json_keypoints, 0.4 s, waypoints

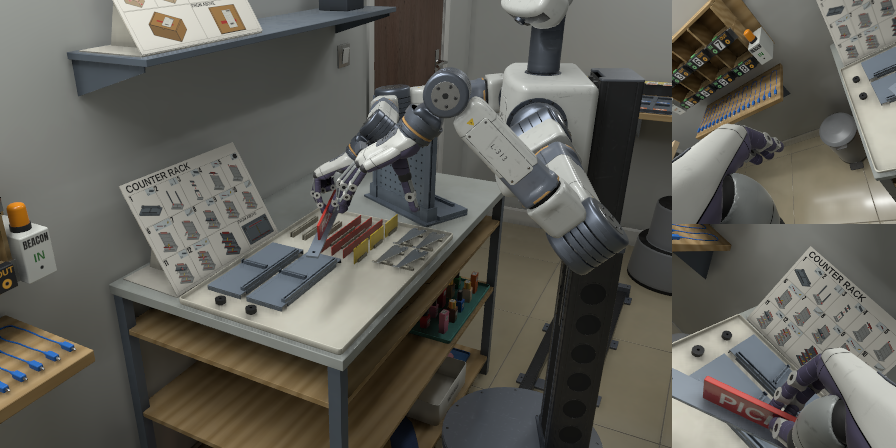R 526 163 218, 8 9 -99, 99 -8 7, 0, tips 14 39 123, 23 54 125, 4 54 125, -10 43 57, -20 38 54. L 363 533 383, 0 0 -100, -100 0 0, 96, tips 15 12 123, 21 -106 124, 4 -106 125, -13 -107 122, -28 -104 102. Base. Camera 252 1544 791, 17 -90 -40, -98 -17 -2
{"right": {"points": [517.4, 152.2, 336.8, 516.4, 163.9, 217.0, 536.5, 162.3, 218.3], "thumb": [14.1, 38.6, 123.5], "index": [22.6, 53.8, 125.3], "middle": [4.1, 54.0, 124.5], "ring": [-10.5, 43.1, 56.6], "little": [-20.4, 37.8, 53.6]}, "left": {"points": [363.2, 532.6, 502.7, 305.2, 532.6, 382.7, 421.2, 532.6, 382.7], "thumb": [15.1, 12.0, 123.1], "index": [21.1, -105.7, 124.2], "middle": [4.0, -106.2, 125.3], "ring": [-12.5, -106.9, 121.5], "little": [-28.1, -104.4, 102.2]}, "base": [0.0, 0.0, 0.000]}

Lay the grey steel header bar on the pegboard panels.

{"right": {"points": [496.8, 92.3, 467.2, 492.8, 84.7, 347.1, 512.3, 89.2, 347.9], "thumb": [18.1, 63.9, 111.5], "index": [20.9, 40.4, 118.8], "middle": [5.0, 43.1, 118.2], "ring": [-10.7, 43.3, 55.9], "little": [-19.5, 37.8, 54.1]}, "left": {"points": [362.9, 532.5, 502.8, 304.9, 532.5, 382.8, 420.9, 532.4, 382.8]}, "base": [0.1, 0.2, 0.000]}
